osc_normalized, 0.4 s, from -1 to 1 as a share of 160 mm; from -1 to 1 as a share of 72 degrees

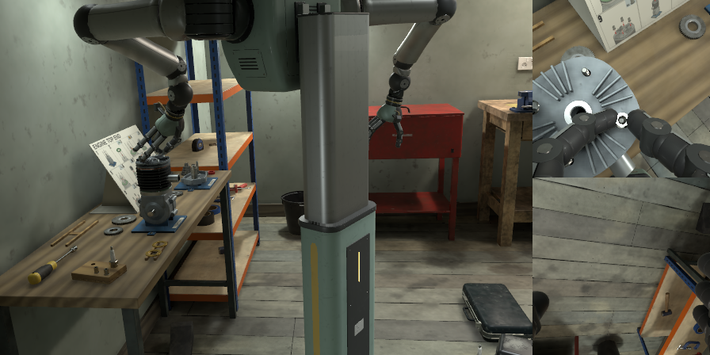R 94 -634 202, 26 5 -96, 62 76 21, 117, tips 0 -68 145, 23 67 147, 0 67 147, -23 67 147. L 541 43 261, 58 -6 -81, -12 -99 -1, 5, tips 0 13 144, 23 -89 140, 0 -10 146, -23 -87 141. Base. Camera -784 1033 596, 64 -72 -27, -76 -65 -5

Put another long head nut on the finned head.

[0.000, 0.000, 0.000, 0.000, 0.000, 0.000, -0.87, 0.000, 0.000, 0.000, 0.000, 0.000, 0.000, 0.000, 0.000, 0.000, 0.000, 0.000, 0.000, 0.002, -0.003, -0.034, 0.000, 0.000, 0.000, 1.00, 0.000, 0.000, 0.000, 0.000, 0.000, 0.000, 0.000, 0.000, 0.000, 0.000, 0.000, 0.000, 0.000, 0.000, 0.000]
